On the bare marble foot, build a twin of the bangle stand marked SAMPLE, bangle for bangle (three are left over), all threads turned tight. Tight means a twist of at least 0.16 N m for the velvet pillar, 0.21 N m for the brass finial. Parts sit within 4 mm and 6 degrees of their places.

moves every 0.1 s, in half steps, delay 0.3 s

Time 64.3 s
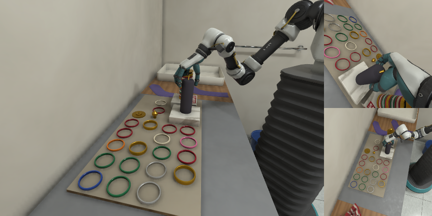C527 R532561432499600501404499471067t515505625i524586626m506587626r490540562l478539556e613558469

R504496496498384498500t500501500i500498500m500498500r500500503
R502494498498382498500t500504500i500496500m500495500
R502494498498378500500
R502494496498406498500i500496500m500495500
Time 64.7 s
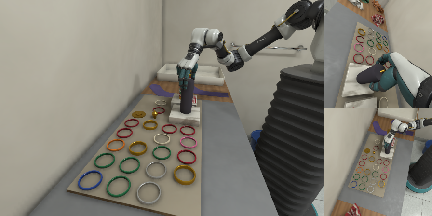C527 R533561432500600502448501415064t515507625i524587626m506587626r490540564l479539559e607545491

Rt500504500i500496500
R504496498500518500500t500500499i499500500m500499500
R504496500500572500500t500508500i499498500m500497499r500500499l500501499
R504496502500608502500t501517498i499494499m500493498r500500497l501500498
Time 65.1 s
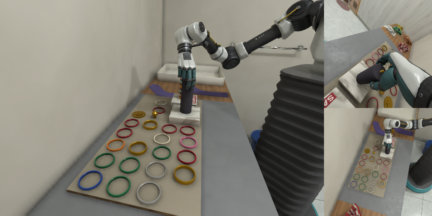C527 R533561431500600501514501401056t515510625i524581626m506581626r490540566l479539559e596539482

R502496500498618502500t501522498i499491499m500491498l501500497
R502496496498616502500t502511499i500495500m500494499r500500497l501501497
R502496496498616502500i500494500m500493499r500500497l501501497
R500496496498614502500t502508499i500495499m500494499r500500497
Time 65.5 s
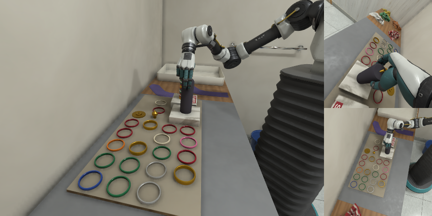C527 R533561432500600501468501405052t514513624i523580625m506580625r490540564l479539558e601540490

R500496496500614502500t502507499i500496499m500495499r500500497l500500498
R500496496500614500500t502505500i500497500m500496500r500500497l500500498
R502496498500616500500i500498500r500501498l500501498
R502496498500616500500i500499500m500498499l500501499
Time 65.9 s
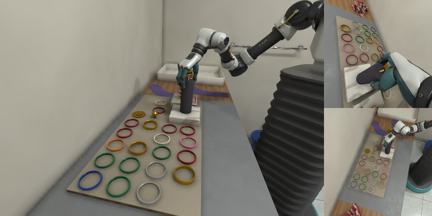C527 R532561432500600500413500451052t514512624i524579625m506579625r490540561l479540555e610550486

R504496498502594500500t501503500m500499500r500501500
Rt500501500i500500499m500500499r500499501l500499501
R502496498504490500500t500498500i500502500m500502500r500499501
R502498500502436500500t500496500i500504500m500504500
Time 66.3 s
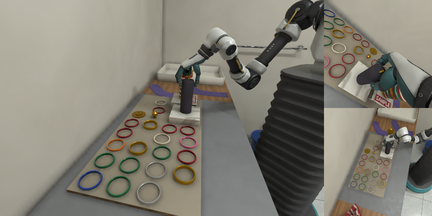C527 R532561432500600499404500528053t514511624i524580625m506579625r490541559l479541553e615560451

R502498500502400500500t500495500i500506501m500507500r500500502l500500502
R504496500500388500500t501496500i500505500l501499502
R504496498500386500500t501499500m500503500r500500502l501499503
R506496496500388500500t501501500r500500502l501499503
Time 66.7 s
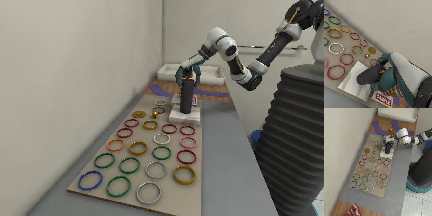C527 R532561432500600500401500511059t514509624i524582625m506582626r490540560l479540554e615560454

R506496494500386498500r500500502l500500502
R504494496498386498500r500500502l500500502
R502494496498384498500r500500502
R502494498498382498500t500505500i500495500m500495500r500500503l500500502
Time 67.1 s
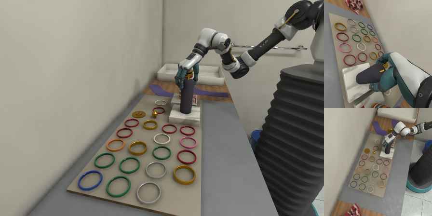C527 R532561432499600502418500442065t515507624i524586625m506587626r490540563l479539557e611553482

R504496498498380498500
R504494496496398500500i500495500m500495500
Rt500499500i500499500m500499500
R502494498500502500500t500506500i500497500m500497499r500500499l500500499
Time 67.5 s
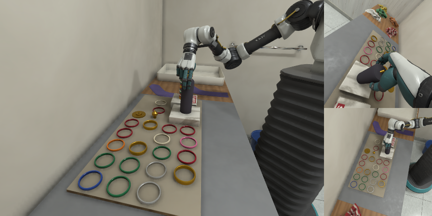C527 R533561432500600502480502402060t515509624i524584625m506584626r491540566l479539559e602541490

R502496500502562500500t500515499i499494500m500494499r500500497l500500498
R502496502500602500500t501524497i499490499m500490498l501500497
R504496500498618500500r500500497
R504496498498618500500t503510499i499495499m500497499r500500497l501501497
